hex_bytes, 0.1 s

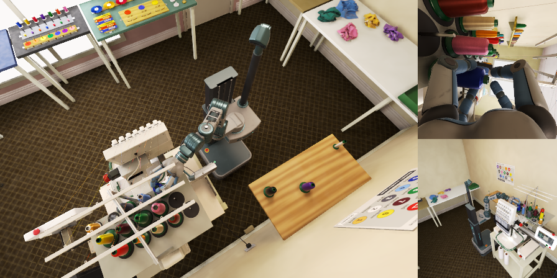R -224 920 140, -63 26 -73, -64 -70 31, 46, tips 0 -43 157, 22 0 152, 0 22 151, -44 0 157. Base. Camera 1338, 1 93 38, 100 -1 0

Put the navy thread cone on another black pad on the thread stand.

7F27EB806800800800CF1800800800800800800800800800800800800800800800
